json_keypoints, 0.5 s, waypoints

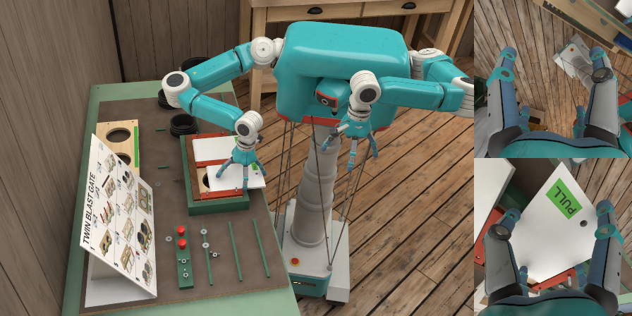R 345 -293 74, 2 -8 -100, 95 32 0, 119, tips 0 -66 123, 81 0 119, 0 66 123, -78 0 121. L 419 27 294, 0 0 -100, 0 -100 0, 126, tips 0 73 123, 73 0 123, 0 -73 123, -73 0 123. Base. Camera 1444 -152 1135, -74 -11 -67, -16 99 2
{"right": {"points": [342.5, -283.6, 193.2, 279.4, -315.5, 73.9, 411.1, -271.3, 73.4], "thumb": [0.0, -66.5, 123.4], "index": [80.7, 0.0, 119.5], "middle": [0.0, 65.8, 122.9], "ring": [-78.5, 0.0, 120.6]}, "left": {"points": [418.8, 27.0, 414.2, 418.6, -46.1, 294.3, 418.7, 100.0, 294.2], "thumb": [0.0, 72.7, 123.1], "index": [72.8, 0.0, 123.1], "middle": [0.0, -72.8, 123.1], "ring": [-72.8, 0.0, 123.1]}, "base": [0.0, 0.0, 0.000]}

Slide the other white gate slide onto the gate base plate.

{"right": {"points": [342.7, -283.6, 193.0, 275.9, -316.8, 73.9, 414.4, -270.3, 72.9], "thumb": [0.0, -73.4, 123.2], "index": [86.1, 0.0, 115.9], "middle": [0.0, 73.3, 122.6], "ring": [-87.3, 0.0, 115.5]}, "left": {"points": [418.9, 27.0, 414.2, 418.7, -46.1, 294.3, 418.8, 100.0, 294.2]}}
